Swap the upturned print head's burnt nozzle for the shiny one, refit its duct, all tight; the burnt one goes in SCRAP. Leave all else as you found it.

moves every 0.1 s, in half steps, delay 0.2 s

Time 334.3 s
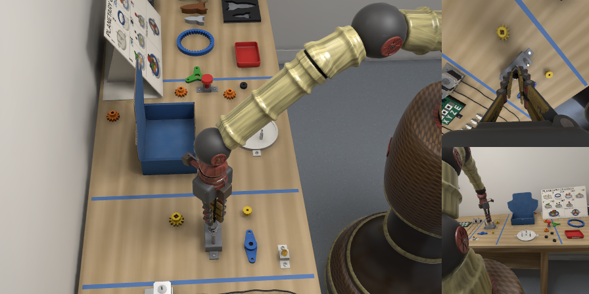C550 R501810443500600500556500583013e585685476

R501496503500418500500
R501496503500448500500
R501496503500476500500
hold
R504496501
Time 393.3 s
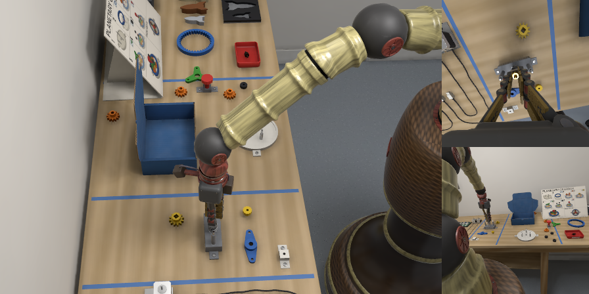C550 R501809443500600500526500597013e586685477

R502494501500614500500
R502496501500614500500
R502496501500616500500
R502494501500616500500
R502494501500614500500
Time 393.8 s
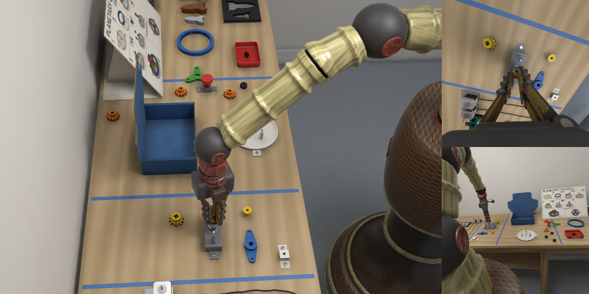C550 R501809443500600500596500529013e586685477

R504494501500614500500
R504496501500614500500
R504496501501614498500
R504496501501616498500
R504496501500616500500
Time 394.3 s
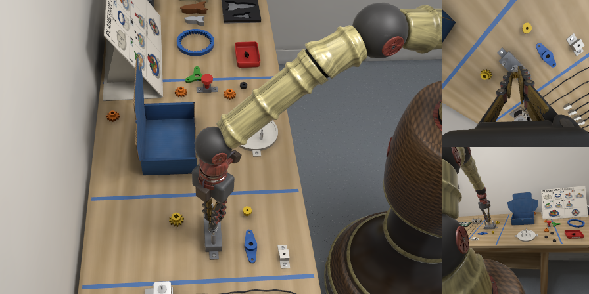C550 R501809443500600500568500426013e586685477

R504494501500614500500
R504494501500614500500
R504496499500614500500
R504496499500616500500
R503496499500616500500
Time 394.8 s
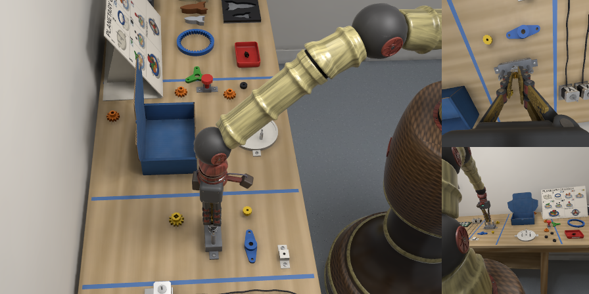C550 R501809443500600500472500404013e586685477

R503496499500614500500
R503494499500614500500
R503494499500614500500
R503496499500614500500
R502494501500614500500
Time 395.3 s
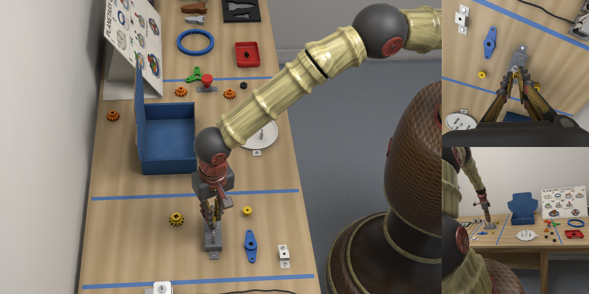C550 R501809443500600500407500464013e586685477

R502494501500616500500
R502494501502616501500
R503494499502610501512
R503494499500582500500
R502494501500552500500
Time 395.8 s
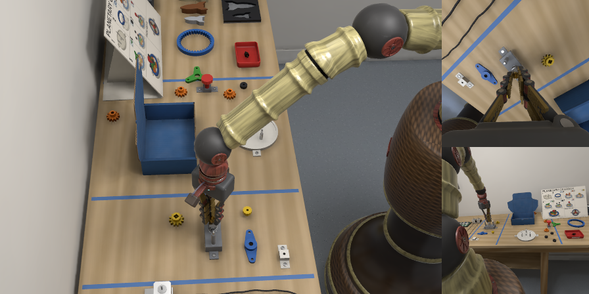C550 R501809443500600500427500568013e586685477

R502494501500524500500
hold
hold
hold
hold
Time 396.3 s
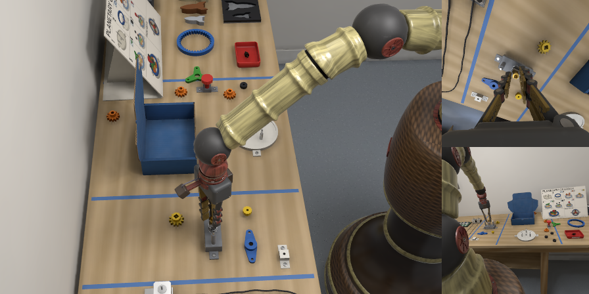C550 R501809443500600500445500583025e586685476

hold
R504498501499454502500
R506498502499410502500
R506496502500388500500
R504496501500386500500
R503496503500384500500
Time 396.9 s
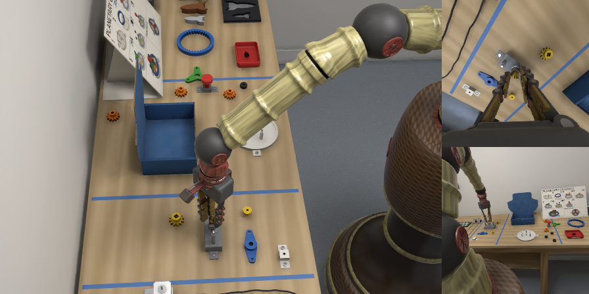C550 R501809443500600500416500555025e586685477

R503496503500386500500
R503496503500386500500
R504496501500386500500
R504496501500384500500
R502496501498384499500
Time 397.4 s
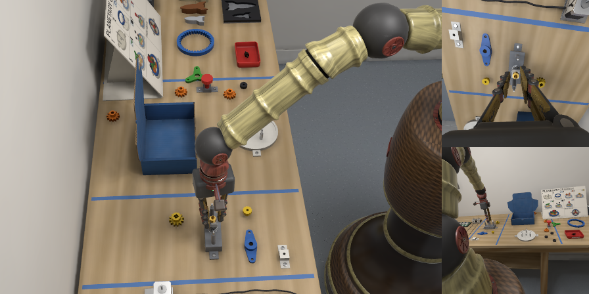C550 R502809443500600500410500457025e586685477

R501496503498386499500
R501496503500386500500
R502496501500386500500
R502496501500386500500
R502496501500386500500
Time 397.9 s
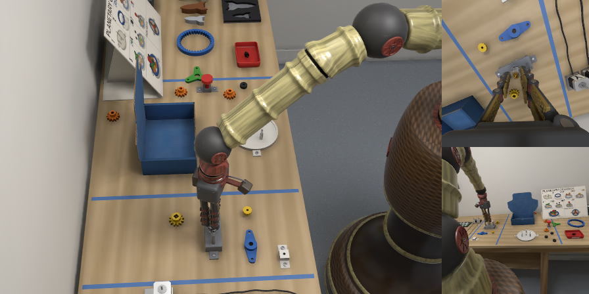C550 R501809443500600500490500401025e586685477

R502494501499386502500
R504496501499384502500
R504496501500384500500
R504496501500386500500
R502496501500386500500
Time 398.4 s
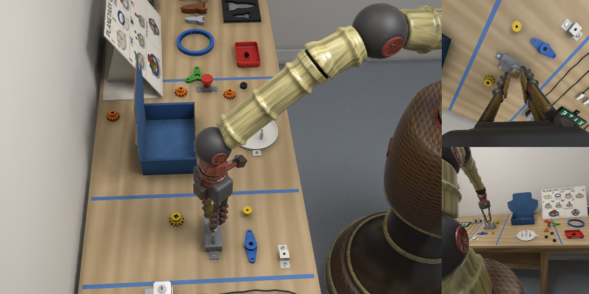C550 R501809443500600500573500431025e586685477

R502496501500386500500
R502496501500386500500
R502496501498386499500
R504496501498386499500
R504496501499386502500
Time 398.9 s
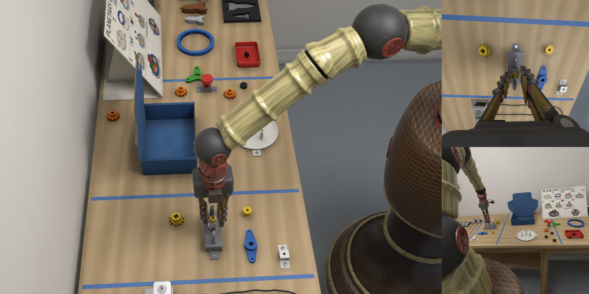C550 R501810443500600500597500526025e586686477

R504494501499384502500
R504494501500384500500
R504496501500390500475
R502498501500418500500
R502496501500450500500
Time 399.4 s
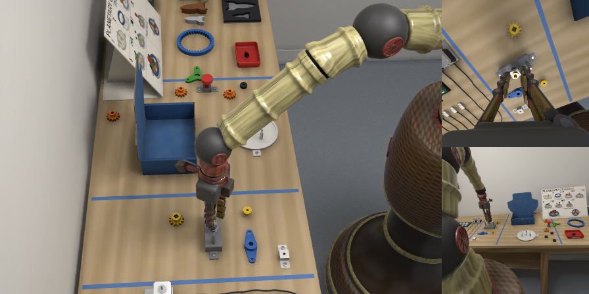C550 R501809443500600500518500598025e586685477

R504496501500476500500
hold
R504496501
hold
hold
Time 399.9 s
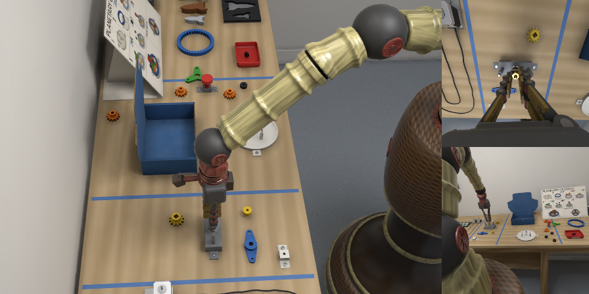C550 R501810443500600500485500599014e586686476

hold
R504496501500546500500
R504496501500590500500
R504496501500612500500
R504496501500614500500
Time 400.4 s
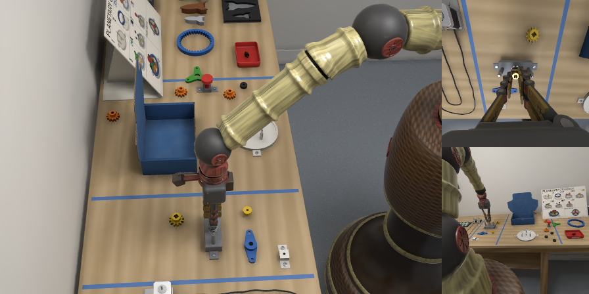C550 R501810443500600500496500600013e586686476

R504496501500616500500
R504496501500616500500
R504496501500614500500
R504496501500614500500
R504496501500614500500
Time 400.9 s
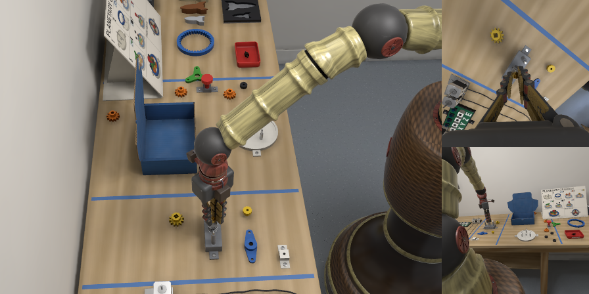C550 R501810443500600500588500547013e586685477

R504496501500614500500
R504496501501614498500
R504496501501616498500
R506496502500616500500
R506496502500614500500
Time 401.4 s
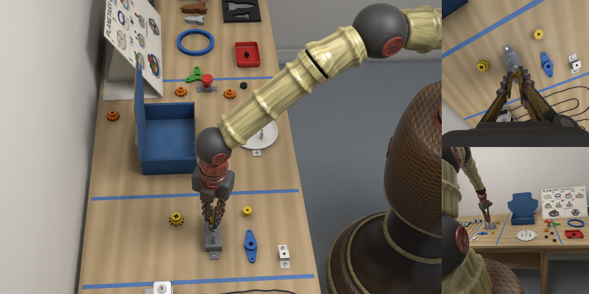C550 R501810443500600500591500459013e586685477

R506496502500614500500
R504496501501614498500
R504496501500616500500
R504496501500616500500
R504496501500614500500
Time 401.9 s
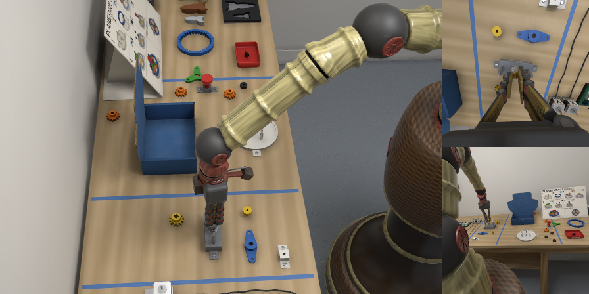C550 R501810443500600500513500401013e586685477

R504496499500614500500
R504496499500614500500
R504496499500616500500
R504496499500616500500
R504496499500614500500
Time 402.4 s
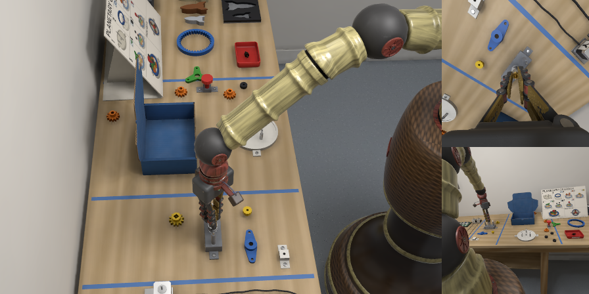C550 R501810443500600500416500446013e586686477

R504496501500614500500
R504496501500614500500
R504496501500614500500
R504496501500610500512
R504496501500584500500
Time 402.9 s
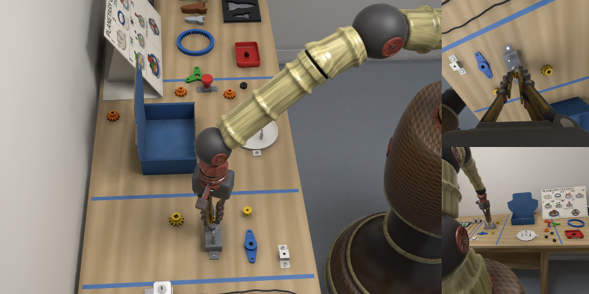C550 R501810443500600500406500534013e586685477

R504494501500552500500
R504494501500524500500
hold
R502496501
hold
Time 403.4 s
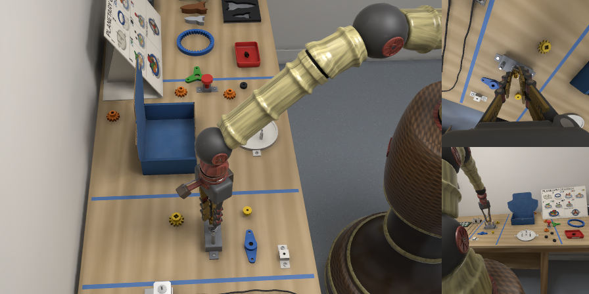C550 R502810443500600500445500583021e586685477

hold
hold
R502496501500458500500
R502496501500416500500
R502496501500396500500
R503496503500396500500
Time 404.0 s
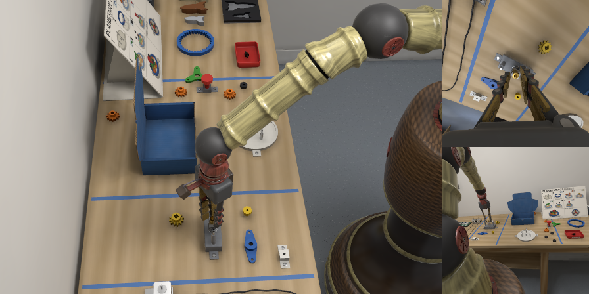C550 R502810443500600500437500578025e586685477

R503496503500396500500
R504496501500396500500
R502496501498396499500
R502496501498396499500
R501496503499394502500
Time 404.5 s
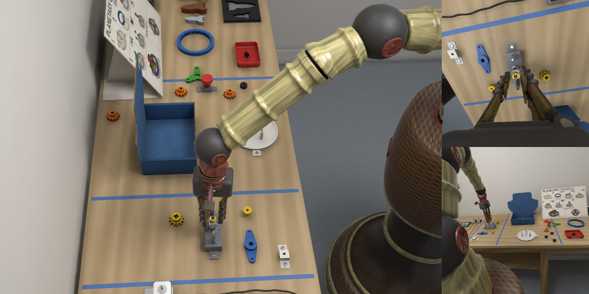C550 R502810443500600500401500487025e586686477

R503496503499394502500
R503496503500396500500
R501496503500396500500
R502496501500396500500
R502496501500394500500
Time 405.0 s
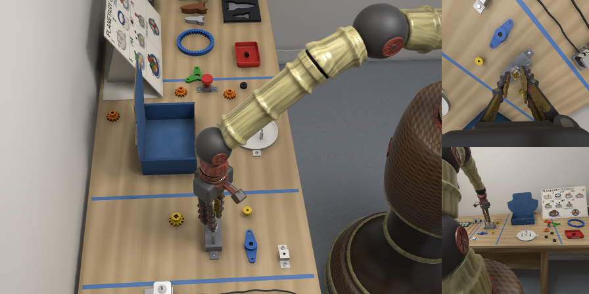C550 R501810443500600500444500417025e586686477

R504496501500394500500
R504496501500396500500
R504494501500396500500
R502496501500400500475
R502496501498422499500
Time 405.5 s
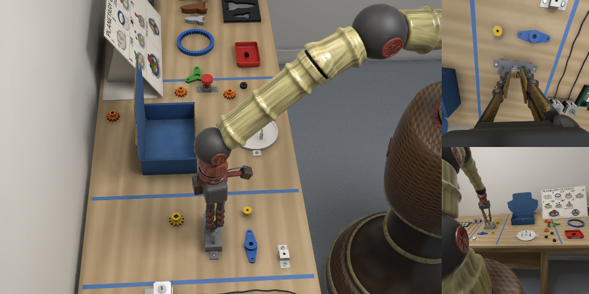C550 R501810443500600500542500409025e586686477

R502496501498452499500
R502496501499478502500
hold
R504496501500498500500
hold
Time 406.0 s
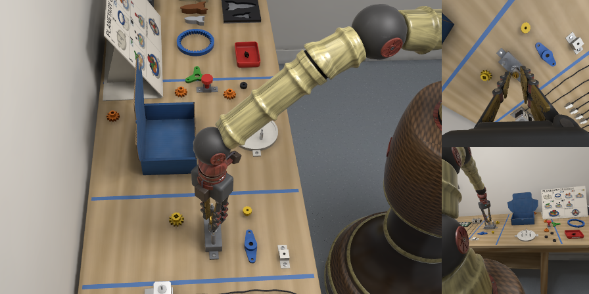C550 R501810443500600500580500440020e586686477

hold
hold
R504496501500544500500
R504496501500586500500
R504496501500608500500
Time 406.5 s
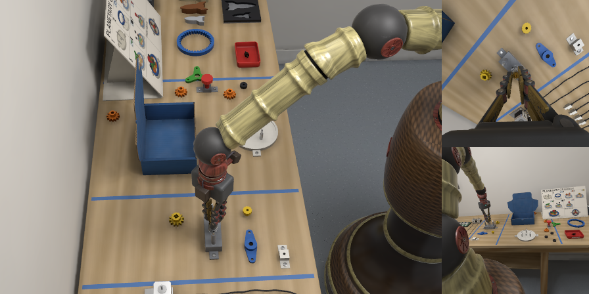C550 R501810443500600500580500441013e586686477

R504496501500608500500
R504494501500608500500
R504494501500608500500
R504494501500608500500
R504494501500610500500
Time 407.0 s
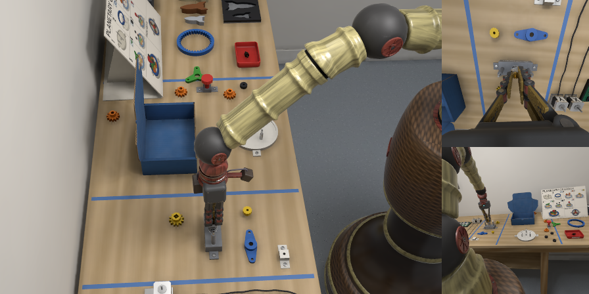C550 R501810443500600500497500400013e586685477

R504494501500610500500
R504494501501608498500
R504494501501608498500
R504494501500610500500
R504494501500610500500
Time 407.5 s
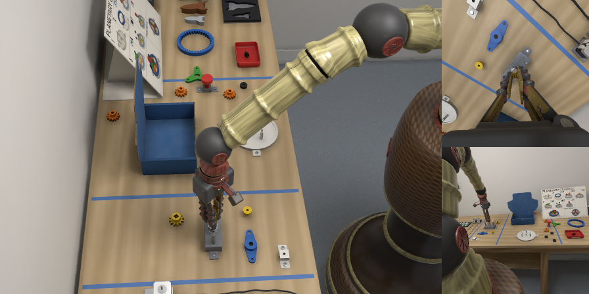C550 R501810443500600500416500446013e586685477

R504494501500610500500
R504496501500610500500
R504496501500610500500
R504496501500610500500
R504496501500602500500
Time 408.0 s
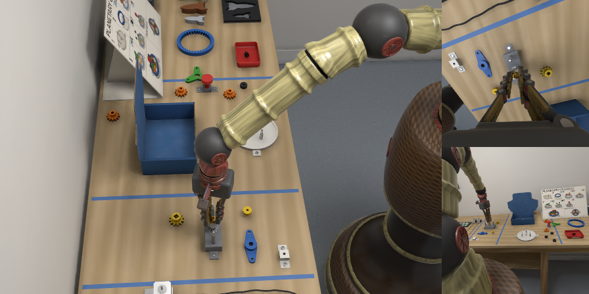C550 R501810443500600500408500539013e586685477

R504496501500568500500
hold
R504496501501506498500
hold
hold
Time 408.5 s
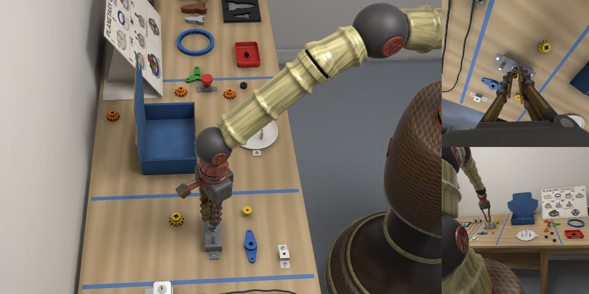C550 R501810443500600499444500583013e586685477

R504496501500500500514
hold
hold
hold
hold
hold
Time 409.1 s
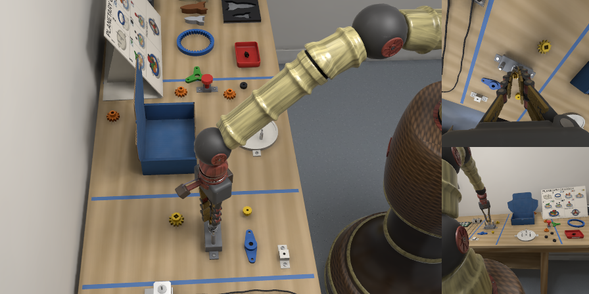C550 R501810443500600500445500583015e586686477

hold
hold
R502492501
R504472501499498502500
R506450500499488502500
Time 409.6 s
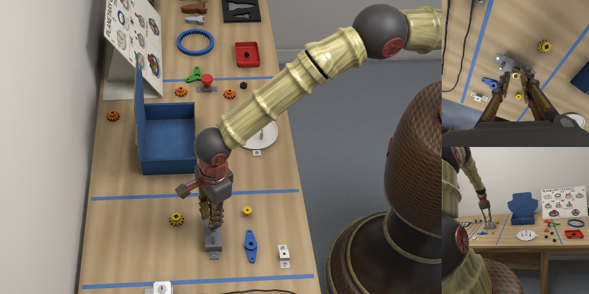C550 R502810443500600500445500583026e586686477

R513446498500452500503
R520460496500416500505
R523478493500396500500
R522486493500392500507
R525492494500392500500
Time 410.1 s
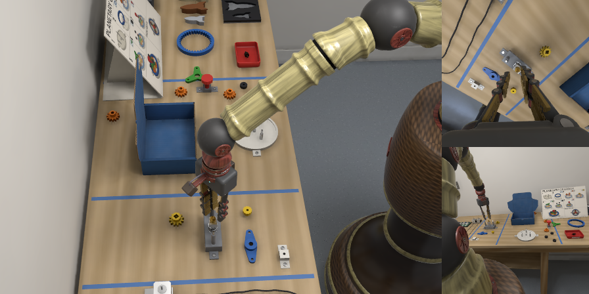C550 R504801442500600500422500562027e589680477

R525492494500392500508
R525492494500392500500
R525494494500392500500
R523494493500392500500
R525498496500392500504
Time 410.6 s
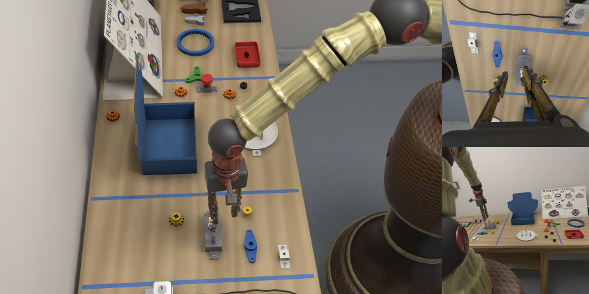C550 R509800440500600500404500471036e593676477

R523496495500394500500
R523496493500394500503
R523496493500392500500
R525496494501392498500
R523494493500392500500
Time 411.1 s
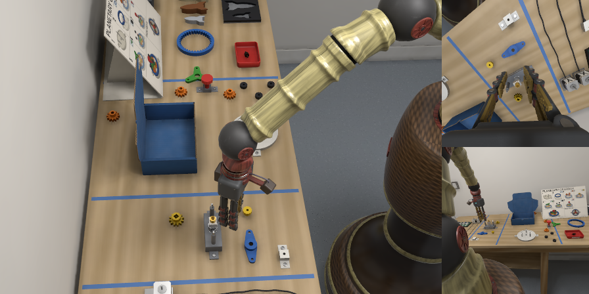C550 R515799438499600500469500405042e596673476

R525498494500392500504
R525500496500392500500
R523500495500392500503
R523504493500392500500
R523510493500394500500
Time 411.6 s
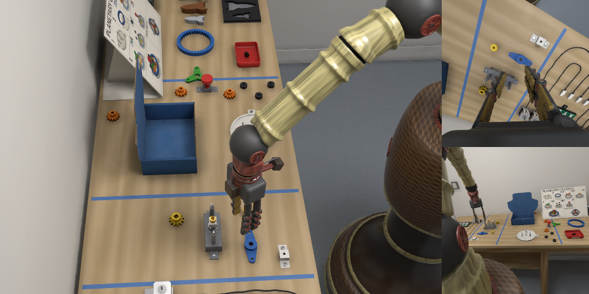C550 R521800436500600500568500427047e600670475

R523526493500400500500
R521542495500410500500
R515556499500444500500
R506554500
R503534503
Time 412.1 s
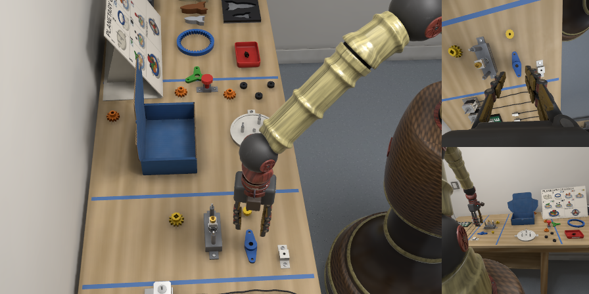C550 R526806434500600500600500499048e600672473

R501510503500500500500
hold
R504494501
hold
hold
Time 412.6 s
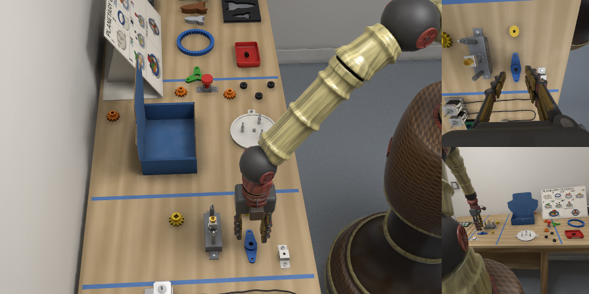C550 R526814435500600500600500508048e598676472

R502514501
R502532501
R504546501
R502546501
R504540501
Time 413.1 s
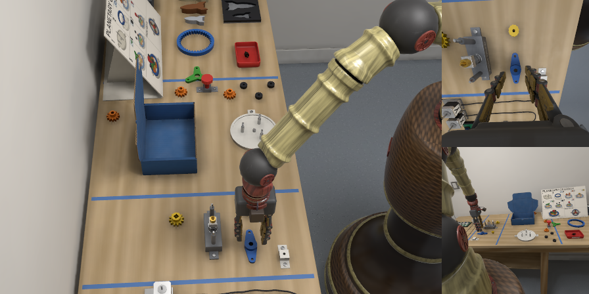C550 R526819434500600500600500508048e596680471

R504528501
R504512501
hold
hold
R501496503498500499481
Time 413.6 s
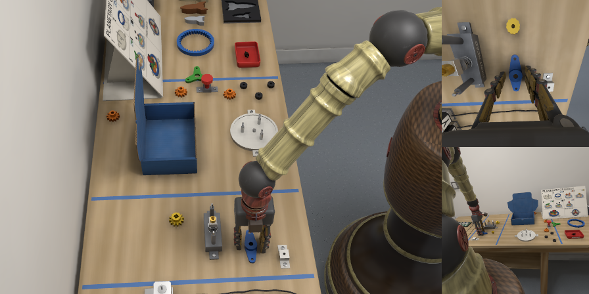C550 R526827434500600500600500508048e594684470

hold
hold
hold
hold
hold
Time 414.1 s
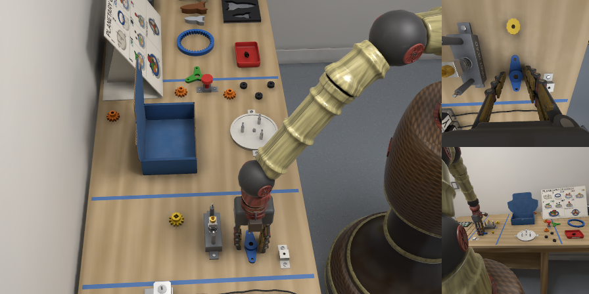C550 R526827434500600500600500508043e593684470

hold
hold
R504496501499500502496
hold
hold
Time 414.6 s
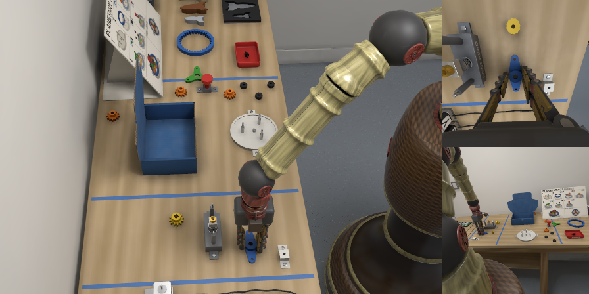C550 R526827434500600499600500508032e593684470

R502496501
hold
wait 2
R502468501
R502438501
R502404501
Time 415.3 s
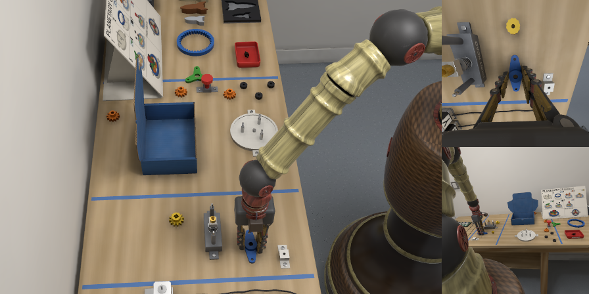C550 R526827434500600499600500508032e594684470

R501394504
R473398510
R447420520
R416460528
R402492534
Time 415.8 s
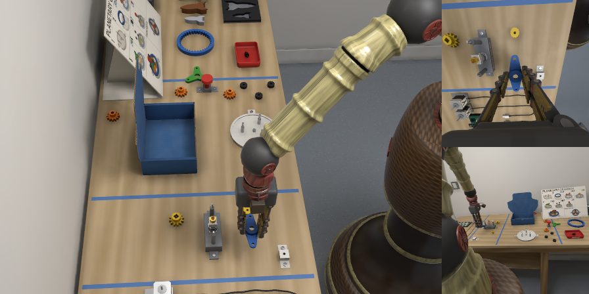C550 R524806435499600499600501508032e600672474

R410508533
R432504525
R468496514
R491494507501500503500
hold
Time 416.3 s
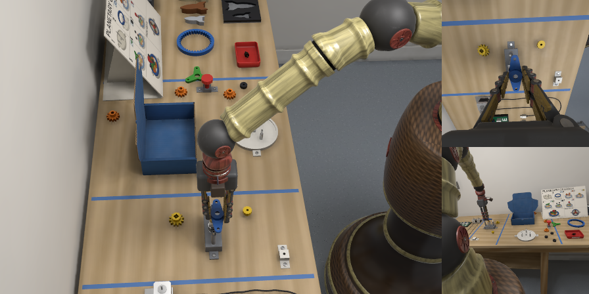C550 R501803443501600499600499508032e588682478

hold
hold
hold
hold
R504496501
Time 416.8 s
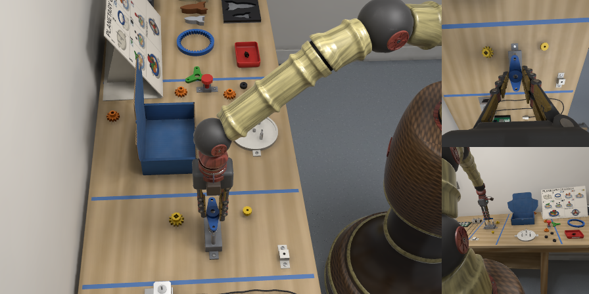C550 R501802443500600500600500508032e588682477

hold
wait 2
R504508501
R504518501500502500500
R504524501
R502518501
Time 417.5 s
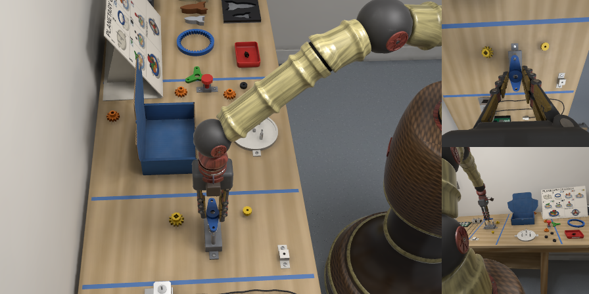C550 R501804443500600500600500508032e588682477

R504516501
R504514501
R504508501
hold
hold
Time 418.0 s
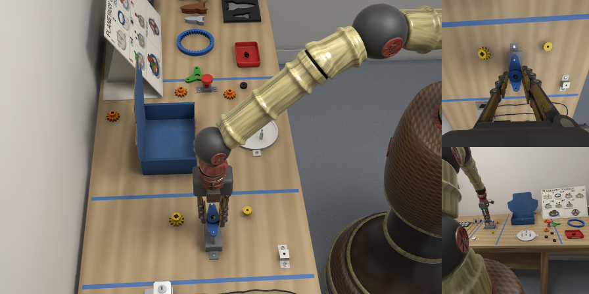C550 R501809443500600500600500507032e586686477

R504500501500500500514
hold
hold
hold
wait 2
R503480503
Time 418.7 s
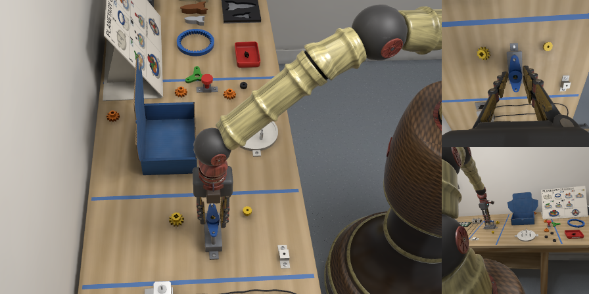C550 R501810443500600500600500507042e586686477

R503458503
R519442513499478502497
R550446534500440500500
R575464551500410500494
R584482558500396500500
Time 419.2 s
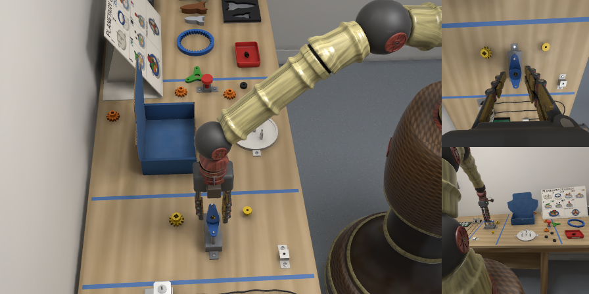C550 R503803444500600500598500518046e591677479

R582508558500398500492
R573534551501408498500
R553552535501432498500
R526560517501466498500
R507546504
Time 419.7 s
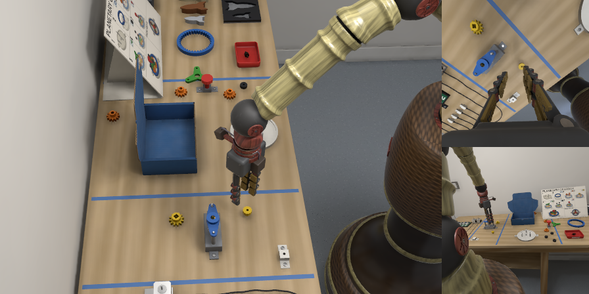C550 R523804458499600500552501586038e600668486

R504522501
hold
R504492501
hold
hold
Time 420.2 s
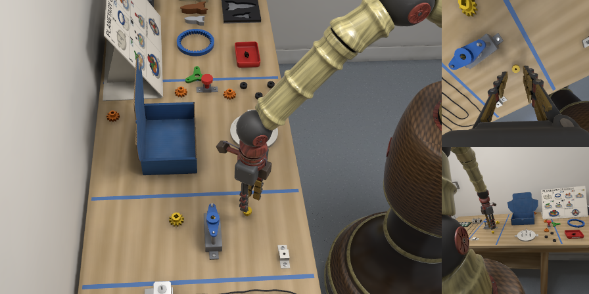C550 R524813459500600500544500590038e598671485

R499512502
R499528502
R501542503
R501544503
R503538503
